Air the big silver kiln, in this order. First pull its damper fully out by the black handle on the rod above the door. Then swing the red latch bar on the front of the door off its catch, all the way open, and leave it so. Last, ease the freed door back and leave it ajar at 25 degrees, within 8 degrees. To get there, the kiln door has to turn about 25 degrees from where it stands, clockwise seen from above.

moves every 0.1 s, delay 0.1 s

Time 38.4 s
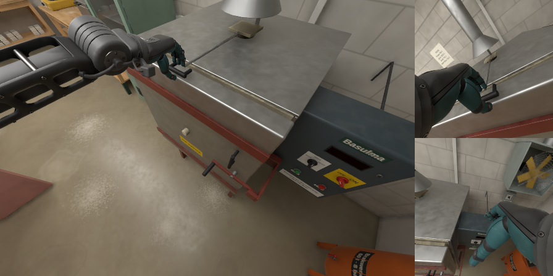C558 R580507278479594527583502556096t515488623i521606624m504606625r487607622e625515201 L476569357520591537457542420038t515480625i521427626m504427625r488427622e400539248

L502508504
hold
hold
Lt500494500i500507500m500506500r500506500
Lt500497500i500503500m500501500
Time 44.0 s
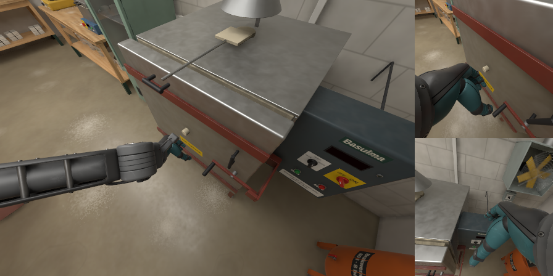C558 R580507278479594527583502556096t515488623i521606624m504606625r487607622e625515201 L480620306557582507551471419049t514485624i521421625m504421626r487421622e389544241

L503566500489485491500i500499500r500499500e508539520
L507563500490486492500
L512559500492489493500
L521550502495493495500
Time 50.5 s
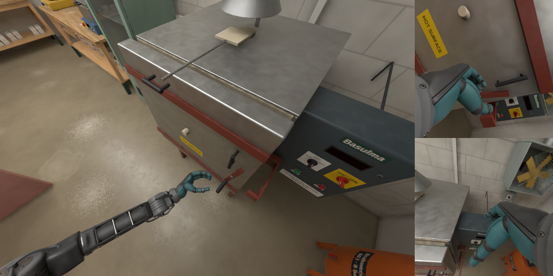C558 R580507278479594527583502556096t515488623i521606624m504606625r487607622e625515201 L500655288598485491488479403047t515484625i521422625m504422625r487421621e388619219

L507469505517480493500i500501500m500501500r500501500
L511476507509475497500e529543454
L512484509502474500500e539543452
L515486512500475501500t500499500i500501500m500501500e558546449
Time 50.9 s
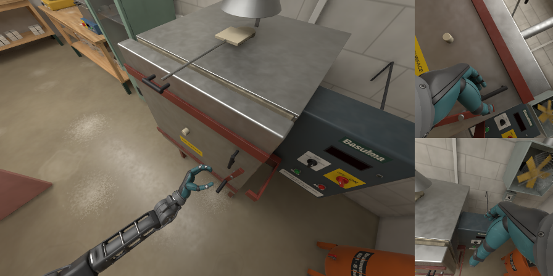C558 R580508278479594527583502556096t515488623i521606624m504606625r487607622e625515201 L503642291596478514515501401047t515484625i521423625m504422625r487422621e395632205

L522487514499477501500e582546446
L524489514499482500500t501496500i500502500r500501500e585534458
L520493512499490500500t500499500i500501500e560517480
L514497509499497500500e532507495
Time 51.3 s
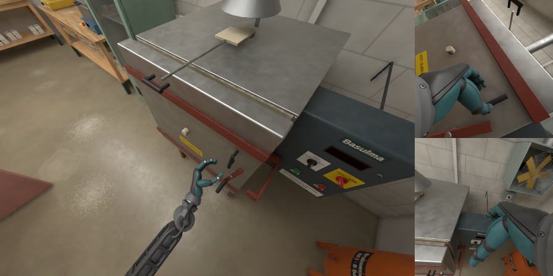C558 R580507278479594527583502556096t515488623i521606624m504606625r487607622e625515201 L512636298589479541542501409044t515482625i521424625m504423625r487423621e424649185

Lt500501500e514503500
hold
hold
hold
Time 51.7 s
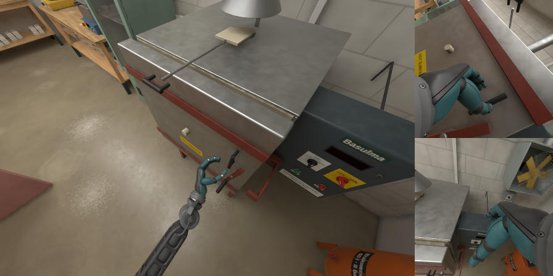C558 R580507278479594527583502556096t515488623i521606624m504606625r487607622e625515201 L515636299588480542543500410044t515483625i521424625m504423625r487423621e432651184

L507498503t500497500i500502500r500502500
L514497506t501491499i500505500m500502500r500504500
L520496509t500495500i500503500m500501500r500504500
L521497509t501487497i500507498m500505499r500504500
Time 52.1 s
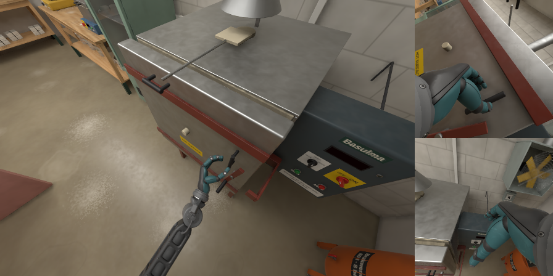C558 R580507278479594527583502556096t515488623i521606624m504606625r487607622e625515201 L519635301588479542543500410037t515478624i521427625m504424625r487426621e436652185

L520497508t499500500i500502500m500505500
L517497507
L510498504t500497500i500502500m501500500
Lt500502500i500499500m500501500
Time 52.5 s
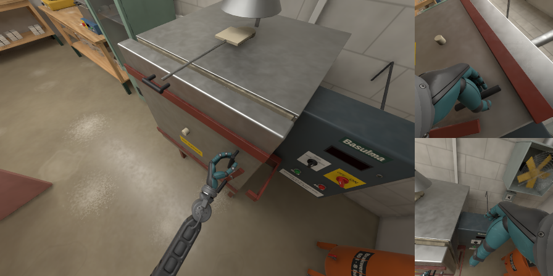C558 R580507278479594527583502556096t515488623i521606624m504606625r487607622e625515201 L527634304588479542543500410031t515475624i521430625m504429625r487429621e447652187

Li500499500
Lt500498501i500504501m500505501r500506500
Lt500493501i500508501m500509501r500509500
Lt501493499i500504499m500502499r500505500
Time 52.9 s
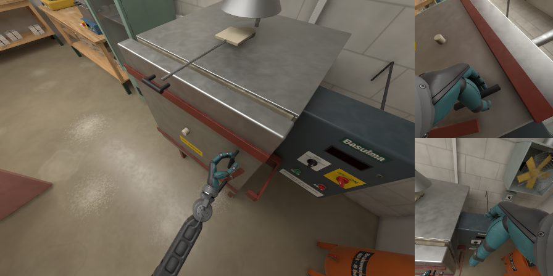C558 R580507278479594527583502556096t515488623i521606624m504606625r487607622e625515201 L527634304588479542543500410026t515473624i521433626m504432626r487432621e448652187

Lt500497500i500506499m500505499r500503500
Lt500497500m500505500r500504500
Lm500504501
Lt500496499m500501500
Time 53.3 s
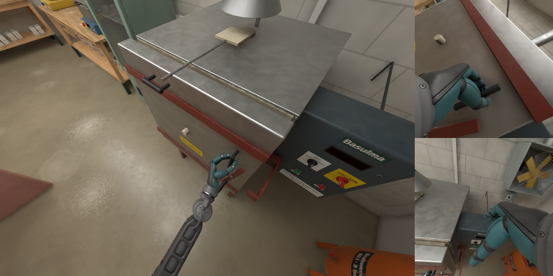C558 R580507278479594527583502556096t515488623i521606624m504606625r487607622e625515201 L527634304588479542543500410013t515468624i521440625m504439625r487438622e448652187

Lt501485495i499508497m500504498
L499500500t500497499i500501500m500502499r500505500
L496500498t501489497i500505499m500504499
L491500496500501500500t502480492i500510496m500506498
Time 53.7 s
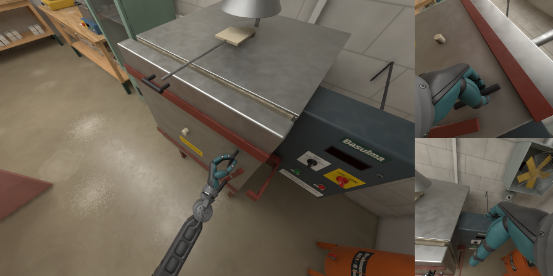C558 R580507278479594527583502556096t515488623i521606624m504606625r487607622e625515201 L527634304588479542543500410006t515463623i521443624m504442624r487442622e448652187

L486500491500503500500t503473487i499515493m500507497
L479500487500503500500
L471500483500504500500t504475488i499517493m501505498r500502500
L466500481500505500500
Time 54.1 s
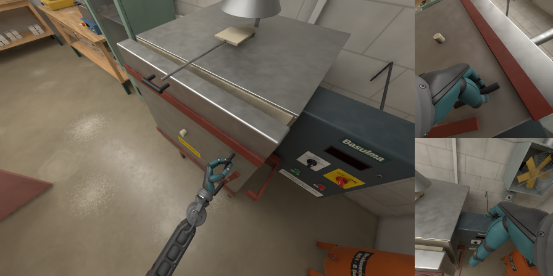C558 R580507278480594527583502556096t515488623i521606624m504606625r487607622e625515201 L522634299590479538539500408000t515458622i520444624m504447622r487445621e442652184

L462499480501506500500
L460499479501506500500m500502500r500502500
L459499480500507500500i499511495
L459499481500507500500t503477489i499511495m500503499
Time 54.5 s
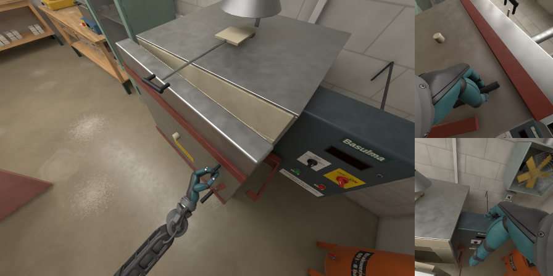C558 R580507278479594527583502556096t515488623i521606624m504606625r487607622e625515201 L508634289593480530531500405000t516457621i521448623m505450622r487447622e414646186

L458499483501507500500i499512495
L458499483501507499500
L458499484500507499500i499513494r500501500
L457499485500508500500
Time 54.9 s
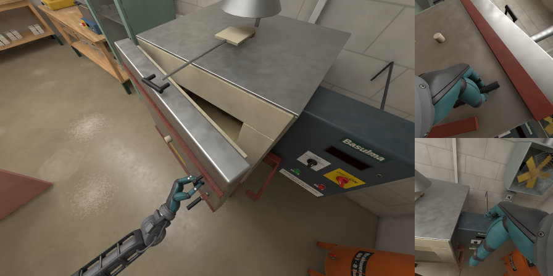C558 R580507278479594527583502556096t515488623i521606624m504606625r487607622e625515201 L491634280596479521521500402000t515457622i521448623m505450622r487448621e388628189

L457499486501508500500
L457499488501507500500
L459499489500507500500
L462500491500507500500
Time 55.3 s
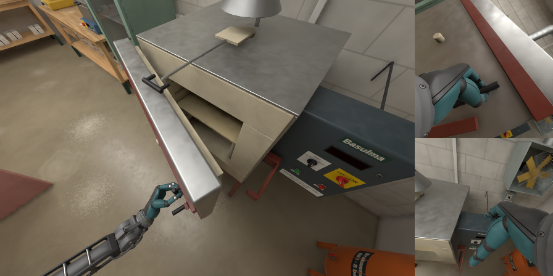C558 R580507278479594527583502556096t515488623i521606624m504606625r487607622e625515201 L474634272597479511511500401000t515457622i521448623m505450622r487449621e374608189

L467500494501506500500
L473499496501504500500i499513494
L481499499500503500500
L487500500t504476488
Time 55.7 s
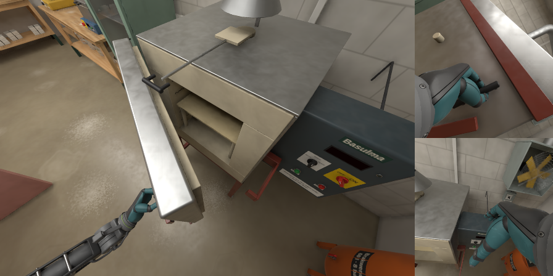C558 R580508278479594527583502556096t515488623i521606624m504606625r487607622e625515201 L462634268598479504504500400000t515457622i519449623m505450622r487449621e369597186

L493500502i501512494m500503499
L497500503500501500500
hold
hold
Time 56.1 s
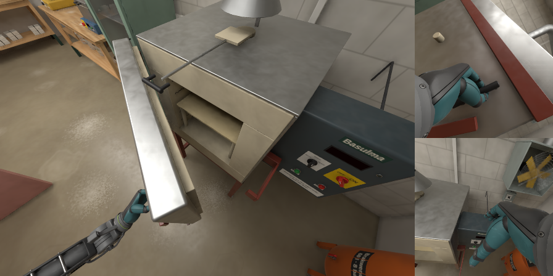C558 R580508278479594527583502556096t515488623i521606624m504606625r487607622e625515201 L459634268598479503503500400000t515457621i520449623m505451622r487449621e368595185

Lt504476489i499512495
Lt503485493i500506497m500498500r500496500
Lt501502500i501494501m499491502r500492500
Lt500515502i501486502m499486502r500487500
Lt500517502i501486502m499486502r501492500
Lt500516502r500492500
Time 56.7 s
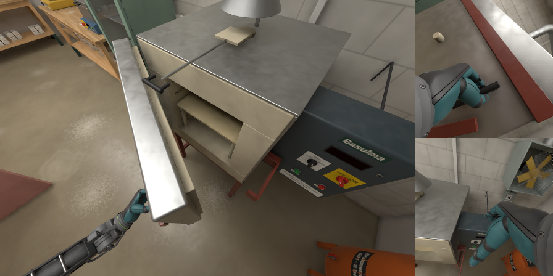C558 R580507278479594527583502556096t515488623i521606624m504606625r487607622e625515201 L459634268598479503503500400004t515462622i521442624m504442624r487441621e368595186

Lt500505501i500497500m500496501
hold
L499500500t500499500i500498500m500497500r500497500
L494501500i500498500
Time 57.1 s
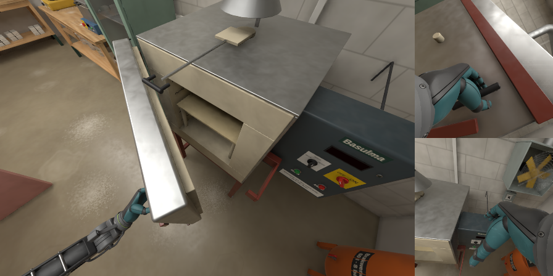C558 R580507278479594527583502556096t515488623i521606624m504606625r487607622e625515201 L459634268598479503503500400026t515474624i521433625m504434625r487433621e368595186

L489502500t500503500i500496500m500495500r500496500
L486503499m500497500
L484503499t500505500i500495500m500496500r500495500
L483504499t500504500
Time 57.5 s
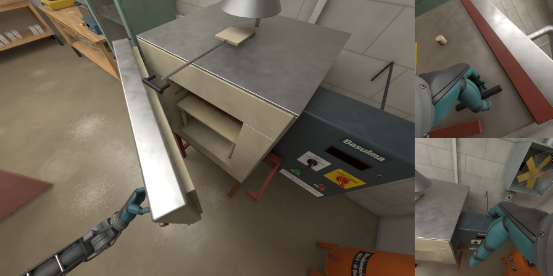C558 R580507278479594527583502556096t515488623i521606624m504606625r487607622e625515201 L455634268598479503503500400032t515476624i521430625m504429625r487429621e368593185

L483503499t500506500i500495500m500495500r500495500
L481503495t500504500i500497500
L476503491t500505500i500496500m500496500r500496500
L471503485
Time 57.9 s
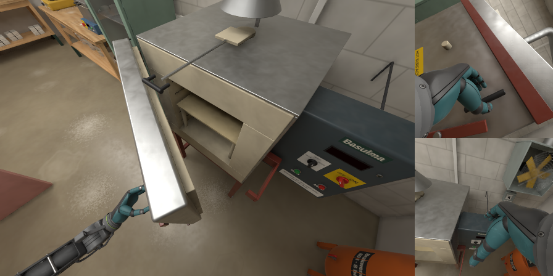C558 R580507278479594527583502556096t515488623i521606624m504606625r487607622e625515201 L447636267598480503503500400043t515482624i521424625m504424625r487424621e367591183

L468503481t500503500i500497500m500497500r500497500
L473502482
L482501488i500499500
L492500494
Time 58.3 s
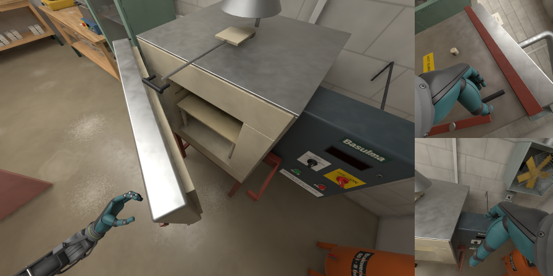C558 R580508278479594527583502556096t515488623i521606624m504606625r487607622e625515201 L435637260598480503503499400049t515485624i521421625m504421625r487420621e366584179

hold
L500500500
hold
hold
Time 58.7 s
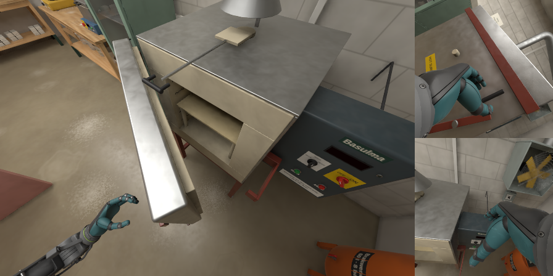C558 R580507278479594527583502556096t515488623i521606624m504606625r487607622e625515201 L432637258598480503503500400050t515486624i521421625m504420625r487420621e366583179

hold
hold
hold
hold
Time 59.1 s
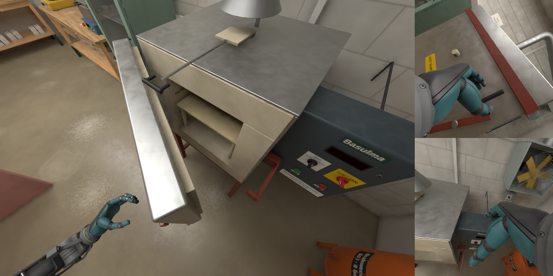C558 R580507278479594527583502556096t515488623i521606624m504606625r487607622e625515201 L432637259598479503503500400050t515486624i521421625m504420625r487420621e366583179

hold
hold
hold
hold
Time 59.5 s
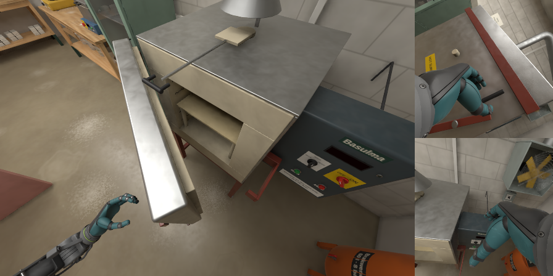C558 R580507278479594527583502556096t515488623i521606624m504606625r487607622e625515201 L432637259598479503503500400050t515486624i521421625m504420625r487420621e366583179

done
